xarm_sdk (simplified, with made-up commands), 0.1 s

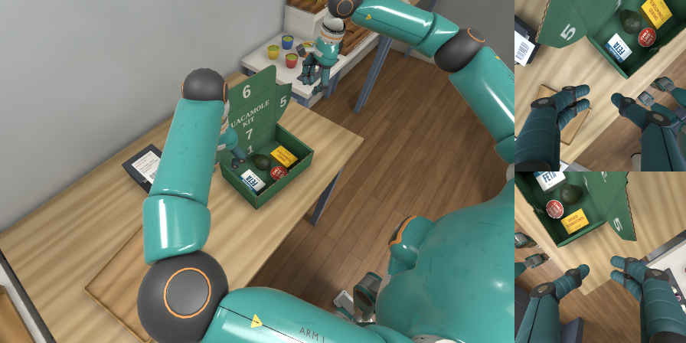R 609 -193 1070, 12 8 -99, 91 -42 7, 30, tips 0 -24 145, 12 23 147, -12 22 146. L 566 184 1058, 7 -4 -100, -74 -67 -2, 30, tips 0 24 145, 12 -23 146, -12 -23 146. Base. Camera 240 356 1564, 42 -37 -83, -67 -74 -1
right.set_servo_cartesian([608.8, -193.4, 1069.6, 175.8, -6.7, 65.9])
right.set_gripper_position(201)
right.move_thumb(0.0, -24.3, 145.5)
right.move_index(11.5, 22.8, 146.8)
right.move_middle(-11.5, 22.5, 146.3)
left.set_servo_cartesian([566.2, 183.7, 1057.7, -178.8, -4.2, -47.8])
left.set_gripper_position(204)
left.move_thumb(0.0, 24.5, 145.3)
left.move_index(11.5, -22.9, 146.2)
left.move_middle(-11.5, -22.9, 146.4)
base.move(0.0, 0.0, 0.0)

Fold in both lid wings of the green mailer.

right.set_servo_cartesian([651.7, -180.4, 1077.0, 167.6, -11.0, 83.6])
right.set_gripper_position(202)
right.move_thumb(0.0, -24.5, 145.6)
right.move_index(11.5, 22.7, 146.8)
right.move_middle(-11.5, 22.7, 146.3)
left.set_servo_cartesian([615.1, 192.8, 1071.9, -173.9, -8.9, -67.9])
left.set_gripper_position(202)
left.move_thumb(0.0, 24.6, 145.2)
left.move_index(11.5, -22.5, 146.1)
left.move_middle(-11.5, -23.1, 147.1)
base.move(0.0, -0.1, 0.0)
